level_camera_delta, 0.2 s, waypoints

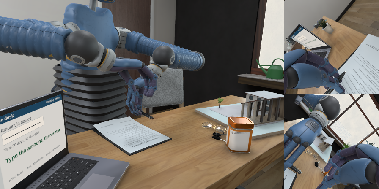R -4 172 677, 38 91 17, 80 -41 43, 31, tips 15 18 144, 23 65 142, 7 64 142, -11 66 138. L -12 264 803, -3 99 -11, 81 9 58, 6, tips 15 -29 145, 23 -50 142, 6 -52 142, -11 -54 137. Camera 362, 0 24 97, 100 -1 0

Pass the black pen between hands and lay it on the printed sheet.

R482482470500506500501t500500500i500500500m500500500r500500500 L472527507512492497494t501490500i498506497m501504498r500500500
